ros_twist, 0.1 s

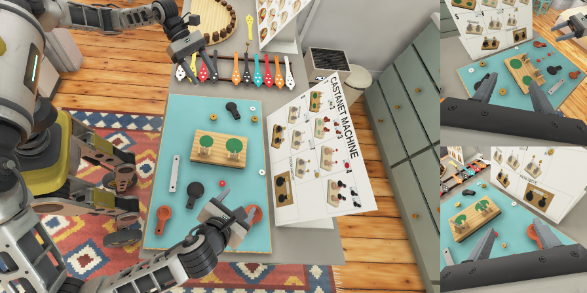R 502 -306 139, 63 52 -58, 63 -77 0, 73. L 487 87 213, 41 -71 -57, -86 -50 0, 61. Base. Camera 367 -435 745, 18 44 -88, 97 -24 8

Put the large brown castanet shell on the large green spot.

right_twist: {linear: {x: 0.096, y: -0.049, z: -0.120}, angular: {x: 0.00, y: 0.00, z: -0.12}}
right_gripper: {position: 0.073}
left_twist: {linear: {x: 0.000, y: 0.000, z: 0.000}, angular: {x: 0.00, y: 0.00, z: 0.00}}
left_gripper: {position: 0.061}
cmd_vel: {linear: {x: 0.000, y: 0.000}, angular: {z: 0.00}}
